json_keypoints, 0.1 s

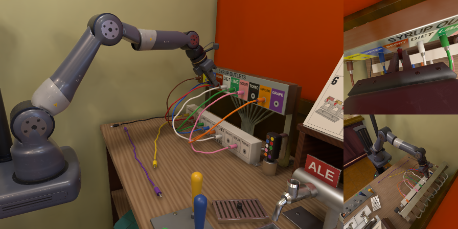R 771 91 1120, 60 0 -80, -1 -100 0, 13. Base. Camera 164 -813 1335, 39 86 -32, 91 -41 0
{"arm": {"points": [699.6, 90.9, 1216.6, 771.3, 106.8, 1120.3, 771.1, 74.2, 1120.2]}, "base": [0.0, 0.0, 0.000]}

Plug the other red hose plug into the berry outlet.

{"arm": {"points": [710.6, 91.0, 1217.7, 784.6, 101.0, 1123.2, 784.5, 80.8, 1123.2]}, "base": [-0.2, 0.0, 0.000]}
